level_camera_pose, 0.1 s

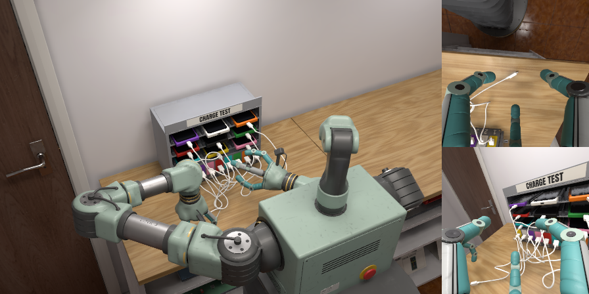R 28 1054 1118, -86 1 51, 37 71 60, 83, tips 0 -55 147, 41 23 147, -40 23 147. L -122 1169 956, 0 100 1, -51 1 -86, 83, tips 0 56 147, 41 -23 147, -40 -23 146. Base. Camera 1253, -2 66 75, 100 3 0
R507763529414501551537571560083t500500500i500500500m500500500 L470792489500600501449501414083t500500500i500500500m500500500 B500500500

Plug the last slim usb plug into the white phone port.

R507763529414501551537571560065t500508500i489494500m511494500 L470794489500600501449501414064t500491500i489506489m511506489
